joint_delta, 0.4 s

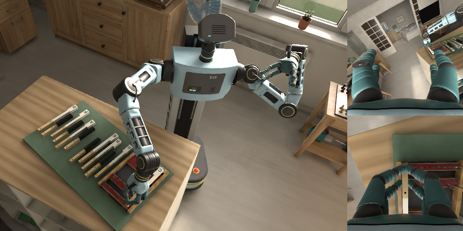R joints -66 147 48 67 -80 67 -17, 638 -342 79, 24 -26 -93, -70 -71 2, 0, tips 19 -7 130, 19 6 131, -19 11 131, -19 -12 131. L joints 43 49 50 140 -69 97 -92, 279 258 440, 74 -67 -8, -63 -65 -42, 112, tips 19 66 131, 19 -66 131, -19 -66 131, -19 66 131. Torso joints 657. Base. Camera 1108 -342 1184, -63 14 -76, 8 99 12

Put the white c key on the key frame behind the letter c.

R503498491519486489519500t500520489i500470479m500466478r500534478 L501501500500501500501500
